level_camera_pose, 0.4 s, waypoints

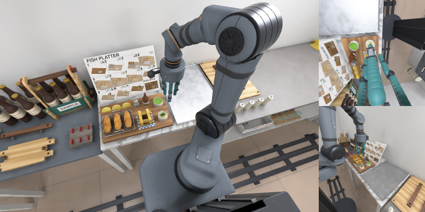R 52 566 439, 1 100 -1, 82 -1 -57, 42. Base. Camera 801, 0 84 55, 100 0 0
R513642360501600499582499443042 B500500500

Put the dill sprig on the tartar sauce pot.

done
